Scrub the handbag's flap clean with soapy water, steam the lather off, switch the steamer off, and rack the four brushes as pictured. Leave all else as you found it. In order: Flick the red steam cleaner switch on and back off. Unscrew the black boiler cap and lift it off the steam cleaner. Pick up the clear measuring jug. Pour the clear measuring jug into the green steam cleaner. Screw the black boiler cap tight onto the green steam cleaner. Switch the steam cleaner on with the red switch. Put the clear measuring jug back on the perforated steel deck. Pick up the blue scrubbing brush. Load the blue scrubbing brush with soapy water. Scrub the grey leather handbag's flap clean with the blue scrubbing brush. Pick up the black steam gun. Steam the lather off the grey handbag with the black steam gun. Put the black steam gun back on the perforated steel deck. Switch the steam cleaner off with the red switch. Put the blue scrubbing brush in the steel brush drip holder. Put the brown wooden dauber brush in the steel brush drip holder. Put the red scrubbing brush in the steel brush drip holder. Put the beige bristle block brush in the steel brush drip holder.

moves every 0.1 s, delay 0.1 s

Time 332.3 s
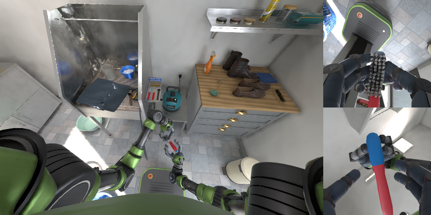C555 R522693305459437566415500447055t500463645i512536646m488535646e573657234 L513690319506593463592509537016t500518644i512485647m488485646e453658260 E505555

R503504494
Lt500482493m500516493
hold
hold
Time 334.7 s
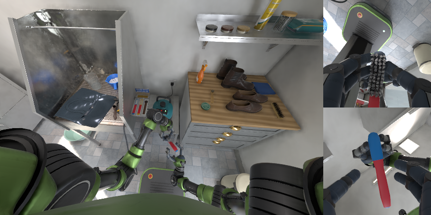C555 R523694303459437566415500447055t500463645i512536646m488535646e572657234 L513690319506592462592509537016t500518644i512485647m488485646e454658259 E505555

B542500500
B532500500
B520500500
B508501500
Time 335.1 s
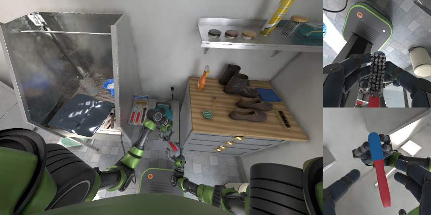C555 R522694302459437566415500447055t500463645i512536646m488535646e572657234 L513690318506592462592509537016t500518644i512485647m488485646e453658259 E505555

B503510500
B506524500
B512539500
B515548500
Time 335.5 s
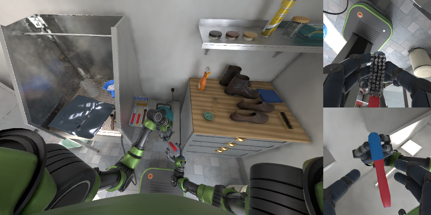C555 R521694304459436565415500447055t500463645i512536646m488535646e567658238 L511690320505593463592509537016t500518644i512485647m488485646e448658263 E505555

B516551500
B515547500
B511536500
B506519500
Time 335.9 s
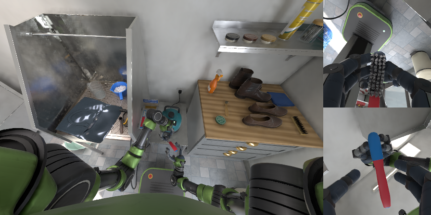C555 R524694302459437566415500447055t500463645i512536646m488535646e575657233 L514690319507592462593508537016t500518644i512485647m488485646e456658259 E505555

hold
hold
hold
hold
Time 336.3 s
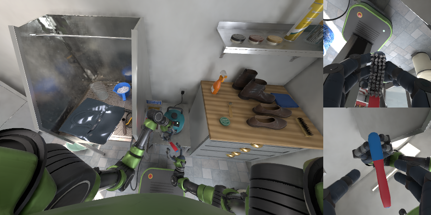C555 R522694303459437566415500447055t500463645i512536646m488535646e571657235 L512690319506593463592509537016t500518644i512485647m488485646e452658261 E505555

hold
hold
hold
hold
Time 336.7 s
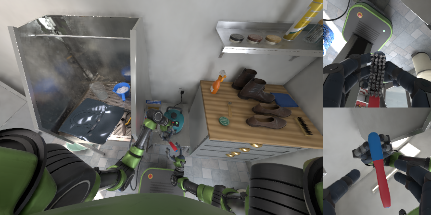C555 R523694303459437566415500447055t500463645i512536646m488535646e573657235 L513690319506592462593509537016t500518644i512485647m488485646e454658260 E505555

hold
hold
hold
hold
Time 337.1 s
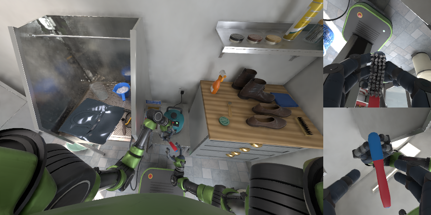C555 R523694303459437566415500447055t500463645i512536646m488535646e572657235 L513690319506593463592509537016t500518644i512485647m488485646e453658260 E505555

hold
hold
hold
hold
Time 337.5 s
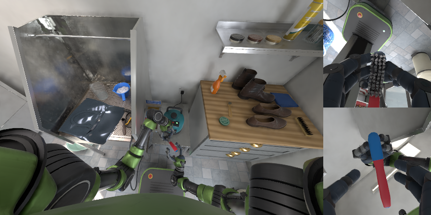C555 R523694303459437566415500447055t500463645i512536646m488535646e572657235 L513690319506593463593509537016t500518644i512485647m488485646e454658260 E505555

hold
hold
hold
hold
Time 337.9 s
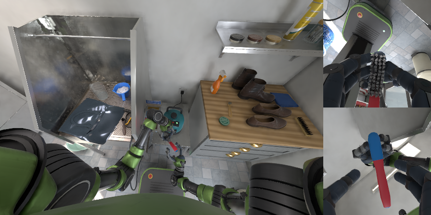C555 R523694303459437566415500447055t500463645i512536646m488535646e572657235 L513690319506593463592509537016t500518644i512485647m488485646e454658260 E505555

hold
hold
hold
hold
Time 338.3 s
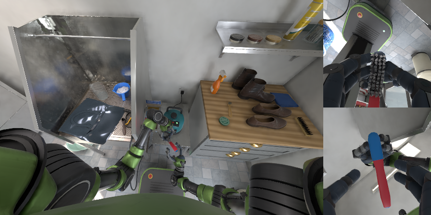C555 R523694303459437566415500447055t500463645i512536646m488535646e572657235 L513690319506593463592509537016t500518644i512485647m488485646e453658260 E505555

hold
hold
hold
Lt500483493m500517492
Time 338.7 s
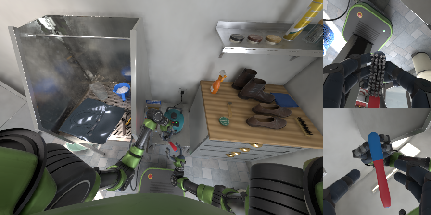C555 R523694303459437566415500447055t500463645i512536646m488535646e572657235 L513690319506593463592509537016t500518644i512485647m488485646e453658260 E505555

hold
hold
hold
hold
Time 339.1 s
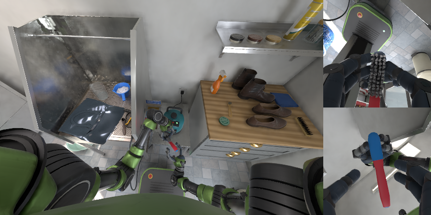C555 R523694303459437566415500447055t500463645i512536646m488535646e572657235 L513690319506593463592509537016t500519644i512485647m488486646e453658260 E505555

hold
hold
hold
hold
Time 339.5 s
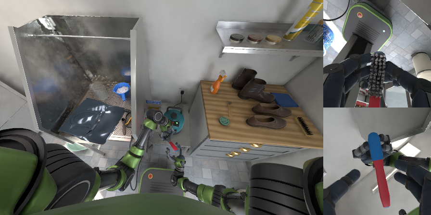C555 R523694303459437566415500447055t500463645i512536646m488535646e572657235 L513690319506593463592509537016t500519644i512485647m488486646e453658260 E505555

hold
hold
hold
hold
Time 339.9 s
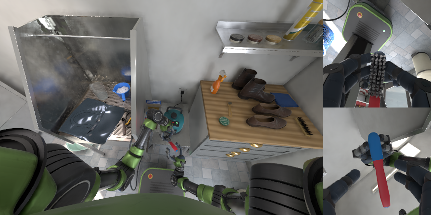C555 R523694303459437566415500447055t500463645i512536646m488535646e572657235 L513690319506593463592509537016t500519644i512485647m488486646e453658260 E505555

hold
hold
hold
hold
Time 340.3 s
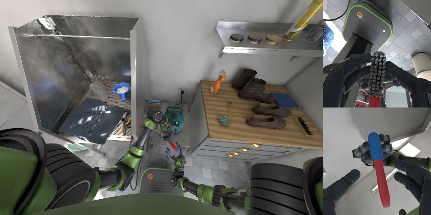C555 R523694303459437566415500447055t500463645i512536646m488535646e572657235 L513690319506593463592509537016t500519644i512485647m488486646e453658260 E505555

hold
hold
hold
hold
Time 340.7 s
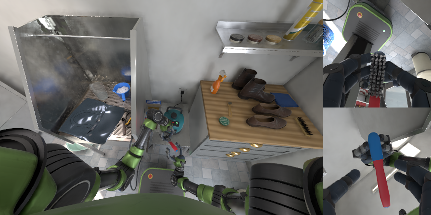C555 R523694303459437566415500447055t500463645i512536646m488535646e572657235 L513690319506593463592509537016t500519644i512485647m488486646e453658260 E505555

hold
hold
hold
hold
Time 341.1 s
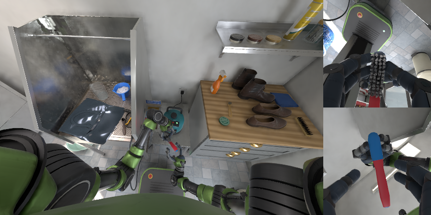C555 R523694303459437566415500447055t500463645i512536646m488535646e572657235 L513690319506593463592509537016t500519644i512485647m488486646e453658260 E505555

hold
hold
hold
hold
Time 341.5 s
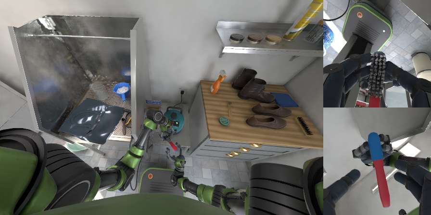C555 R523694303459437566415500447055t500463645i512536646m488535646e572657235 L513690319506593463592509537016t500519644i512485647m488486646e453658260 E505555

hold
hold
hold
hold
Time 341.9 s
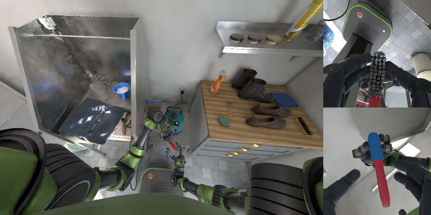C555 R523694303459437566415500447055t500463645i512536646m488535646e572657235 L513690319506593463592509537016t500519644i512485647m488486646e453658260 E505555

hold
hold
hold
hold
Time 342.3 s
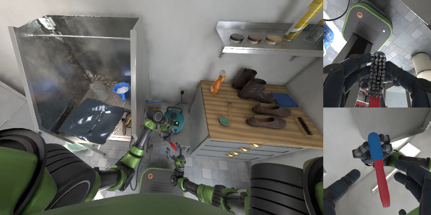C555 R523694303459437566415500447055t500463645i512536646m488535646e572657235 L513690319506593463592509537016t500519644i512485647m488486646e453658260 E505555

hold
hold
hold
hold
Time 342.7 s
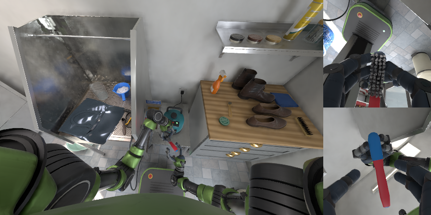C555 R523694303459437566415500447055t500463645i512536646m488535646e572657235 L513690319506593463592509537016t500519644i512485647m488486646e453658260 E505555

hold
hold
hold
hold
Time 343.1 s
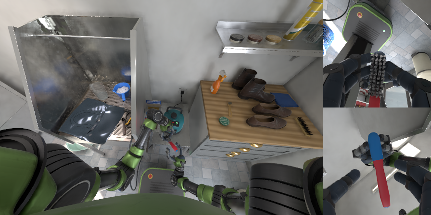C555 R523694303459437566415500447055t500463645i512536646m488535646e572657235 L513690319506593463592509537016t500519644i512485647m488486646e453658260 E505555

hold
hold
hold
hold
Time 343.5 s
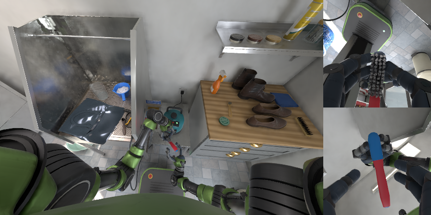C555 R523694303459437566415500447055t500463645i512536646m488535646e572657235 L513690319506593463592509537016t500519644i512485647m488486646e453658260 E505555

hold
hold
hold
hold
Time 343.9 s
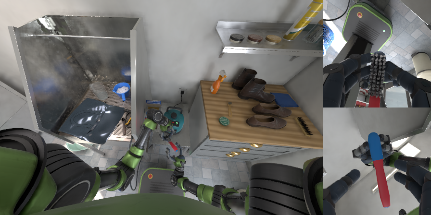C555 R523694303459437566415500447055t500463645i512536646m488535646e572657235 L513690319506593463592509537016t500519644i512485647m488486646e453658260 E505555

hold
hold
hold
hold
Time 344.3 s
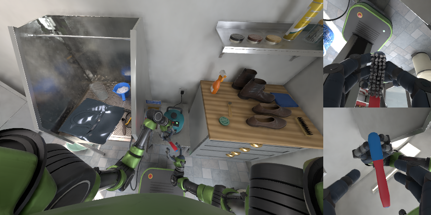C555 R523694303459437566415500447055t500463645i512536646m488535646e572657235 L513690319506593463592509537016t500519644i512485647m488486646e453658260 E505555

hold
hold
hold
hold
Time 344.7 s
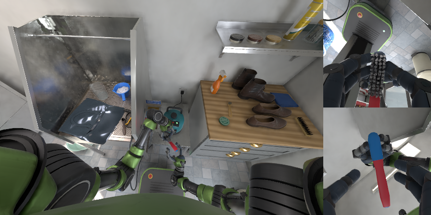C555 R523694303459437566415500447055t500463645i512536646m488535646e572657235 L513690319506593463592509537016t500519644i512485647m488486646e453658260 E505555

hold
hold
hold
hold
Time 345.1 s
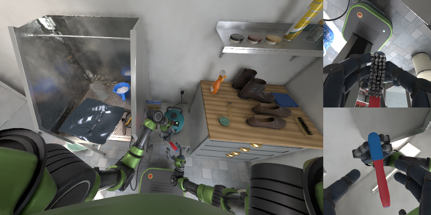C555 R523694303459437566415500447055t500463645i512536646m488535646e572657235 L513690319506593463592509537016t500519644i512485647m488486646e453658260 E505555

hold
hold
hold
hold
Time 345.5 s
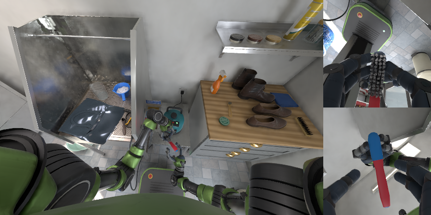C555 R523694303459437566415500447055t500463645i512536646m488535646e572657235 L513690319506593463592509537016t500519644i512485647m488486646e453658260 E505555

hold
hold
hold
hold
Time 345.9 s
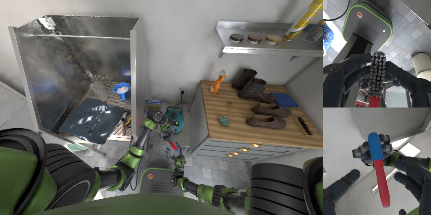C555 R523694303459437566415500447055t500463645i512536646m488535646e572657235 L513690319506593463592509537016t500519644i512485647m488486646e453658260 E505555

hold
hold
hold
hold
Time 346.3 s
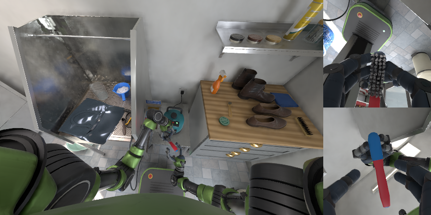C555 R523694303459437566415500447055t500463645i512536646m488535646e572657235 L513690319506593463592509537016t500519644i512485647m488486646e453658260 E505555

hold
hold
hold
hold
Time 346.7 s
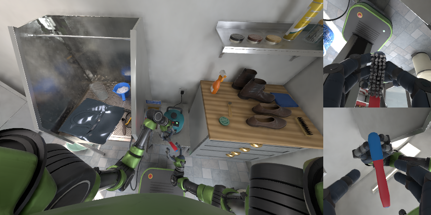C555 R523694303459437566415500447055t500463645i512536646m488535646e572657235 L513690319506593463592509537016t500519644i512485647m488486646e453658260 E505555

hold
hold
hold
hold
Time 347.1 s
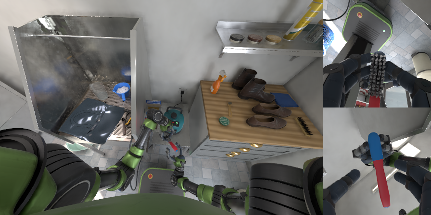C555 R523694303459437566415500447055t500463645i512536646m488535646e572657235 L513690319506593463592509537016t500519644i512485647m488486646e453658260 E505555

hold
hold
hold
hold
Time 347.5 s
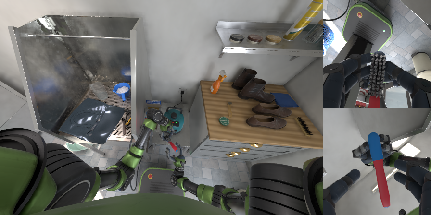C555 R523694303459437566415500447055t500463645i512536646m488535646e572657235 L513690319506593463592509537016t500519644i512485647m488486646e453658260 E505555

hold
hold
hold
hold
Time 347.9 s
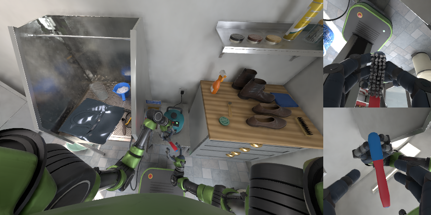C555 R523694303459437566415500447055t500463645i512536646m488535646e572657235 L513690319506593463592509537016t500519644i512485647m488486646e453658260 E505555

hold
hold
Lt500483494i500517492m500516493
hold
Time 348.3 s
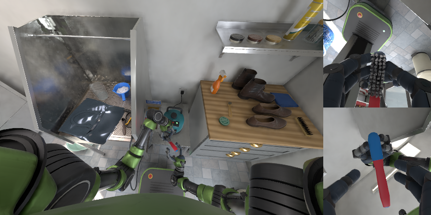C555 R523694303459437566415500447055t500463645i512536646m488535646e572657235 L513690319506593463592509537016t500519644i512485647m488486646e453658260 E505555

hold
hold
hold
hold
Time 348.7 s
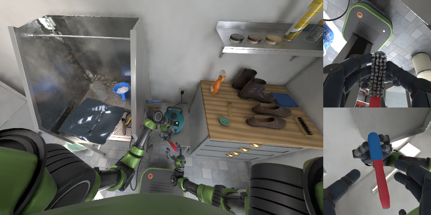C555 R523694303459437566415500447055t500463645i512536646m488535646e572657235 L513690319506593463592509537016t500520645i512486646m488486645e453658260 E505555

hold
hold
Lt500481493i500515494
hold
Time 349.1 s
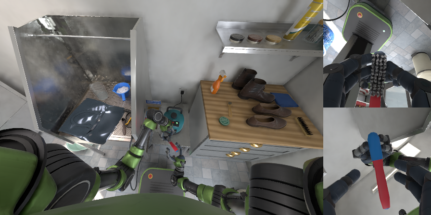C555 R523694303459437566415500447055t500463645i512536646m488535646e572657235 L513690319506593463592509537016t500520645i512486646m488486645e453658260 E505555

hold
hold
hold
hold
